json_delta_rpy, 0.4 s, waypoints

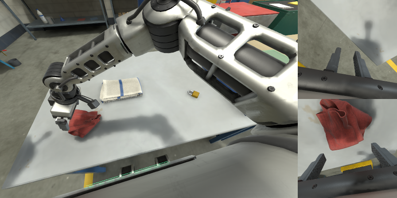R 370 244 89, 6 43 -90, -99 14 0, 108. L 351 454 149, 18 17 -97, -86 -45 -24, 31. Base. Head -14 54. Camera 111 -18 453, 57 -14 -81, -24 -97 0

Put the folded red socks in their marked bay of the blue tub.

{"right": {"position": {"x": -3.9, "y": -5.4, "z": -65.8}, "rotation": {"roll": 0.0, "pitch": -0.1, "yaw": -4.4}}, "left": {"position": {"x": 0.1, "y": 0.0, "z": -0.1}}}
